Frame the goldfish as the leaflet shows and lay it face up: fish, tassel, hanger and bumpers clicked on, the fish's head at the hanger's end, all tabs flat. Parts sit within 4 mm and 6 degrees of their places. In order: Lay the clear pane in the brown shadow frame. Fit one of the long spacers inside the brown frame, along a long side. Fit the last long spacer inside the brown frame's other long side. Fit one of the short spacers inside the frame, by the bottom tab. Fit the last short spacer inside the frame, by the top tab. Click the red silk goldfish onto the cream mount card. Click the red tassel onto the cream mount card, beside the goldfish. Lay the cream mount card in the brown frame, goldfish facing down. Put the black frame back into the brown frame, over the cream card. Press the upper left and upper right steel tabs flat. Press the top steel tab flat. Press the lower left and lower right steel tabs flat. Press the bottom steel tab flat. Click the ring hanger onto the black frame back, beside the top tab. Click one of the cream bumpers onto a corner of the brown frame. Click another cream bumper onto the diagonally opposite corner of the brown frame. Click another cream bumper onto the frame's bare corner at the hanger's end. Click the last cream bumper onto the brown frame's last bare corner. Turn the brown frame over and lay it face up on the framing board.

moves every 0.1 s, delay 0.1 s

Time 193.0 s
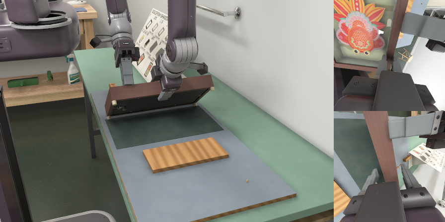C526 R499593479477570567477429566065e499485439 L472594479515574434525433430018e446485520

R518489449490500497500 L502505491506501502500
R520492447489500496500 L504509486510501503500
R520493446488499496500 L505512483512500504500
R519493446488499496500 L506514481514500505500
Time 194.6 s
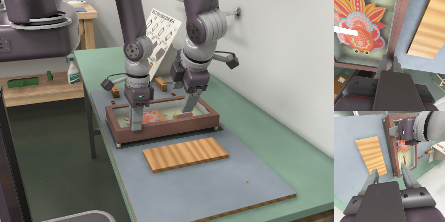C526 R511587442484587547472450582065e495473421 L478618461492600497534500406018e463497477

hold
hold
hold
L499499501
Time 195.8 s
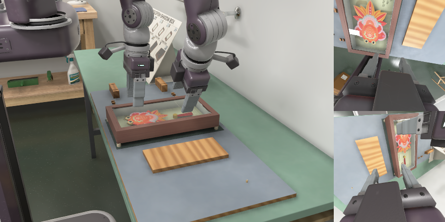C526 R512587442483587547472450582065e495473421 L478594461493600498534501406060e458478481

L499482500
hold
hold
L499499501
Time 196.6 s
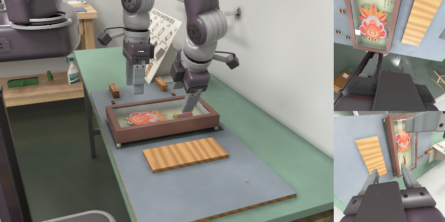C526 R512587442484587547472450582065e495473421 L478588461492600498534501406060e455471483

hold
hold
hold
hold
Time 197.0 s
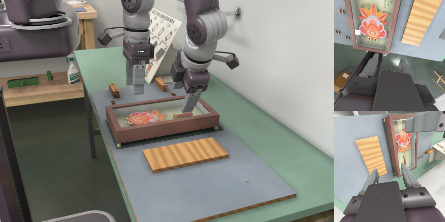C526 R512587442484587547472450582065e495473421 L478588461492600498534501406060e455471483

done
